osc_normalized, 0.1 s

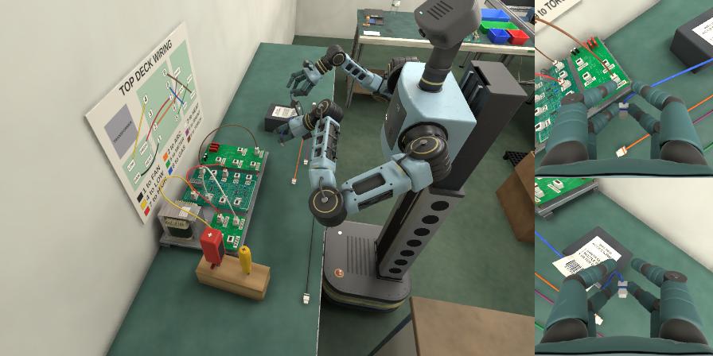R 472 -321 148, 73 25 -64, 52 -81 27, 18, tips 18 -17 131, 19 17 131, -19 10 130, -19 -14 130. L 476 1 149, 70 -24 -68, -52 -82 -24, 16, tips 19 16 131, 19 -16 130, -19 -12 131, -19 12 131. Base. Camera 370 840 822, 13 -67 -73, -98 -18 0

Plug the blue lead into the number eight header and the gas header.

[0.052, 0.113, 0.002, 0.067, -0.067, -0.092, 0.68, 0.000, 0.000, 0.000, 0.000, 0.000, 0.000, 0.000, 0.000, 0.000, 0.000, 0.000, 0.000, 0.050, 0.069, 0.001, -0.064, -0.062, 0.096, 0.70, 0.000, 0.000, 0.000, 0.000, 0.000, 0.000, 0.000, 0.000, 0.000, 0.000, 0.000, 0.000, 0.000, 0.000, 0.000]
